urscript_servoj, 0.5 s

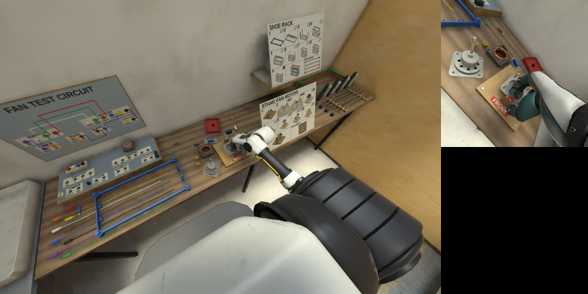R joints -10 32 109 37 -60 -9, 399 -336 878, -1 0 -100, 95 30 -1, 26, tips 15 26 124, 24 67 125, 6 67 125, -10 40 66, -21 39 60. Torso joints 459. Base. Head -29 55. Camera 53 -38 1553, 50 -28 -82, -49 -87 0
servoj([-0.1677, 0.5604, 1.8998, 0.6505, -1.0509, -0.1541])
rq_move(187)
set_thumb([0.015, 0.026, 0.124])
set_index([0.024, 0.067, 0.125])
set_middle([0.006, 0.067, 0.125])
set_ring([-0.010, 0.040, 0.066])
set_little([-0.021, 0.039, 0.060])
set_torso([0.459])
set_base([0.000, 0.000, 0.0000])
set_head([-0.5074, 0.9578])

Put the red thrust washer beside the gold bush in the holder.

servoj([-0.1651, 0.5425, 1.8780, 0.6433, -1.0389, -0.1744])
set_ring([-0.010, 0.041, 0.065])
set_little([-0.022, 0.039, 0.060])
set_base([0.000, 0.000, -0.0004])
